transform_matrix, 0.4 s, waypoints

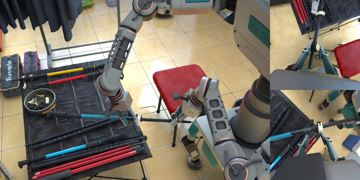R 559 -186 158, -31 16 -94, -78 52 35, 50. L 376 -113 197, 32 -24 -92, -51 -86 5, 30. Camera 771 527 1166, -21 -65 -73, -95 30 0
right matrix: -0.539 -0.781 -0.315 0.559 -0.841 0.518 0.156 -0.186 0.041 0.349 -0.936 0.158; gripper: 0.050
left matrix: 0.802 -0.506 0.318 0.376 -0.447 -0.861 -0.244 -0.113 0.397 0.053 -0.916 0.197; gripper: 0.030

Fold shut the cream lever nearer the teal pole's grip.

right matrix: -0.537 -0.786 -0.305 0.561 -0.842 0.518 0.147 -0.190 0.042 0.336 -0.941 0.175; gripper: 0.049
left matrix: 0.796 -0.509 0.326 0.377 -0.454 -0.860 -0.235 -0.113 0.400 0.039 -0.916 0.202; gripper: 0.000
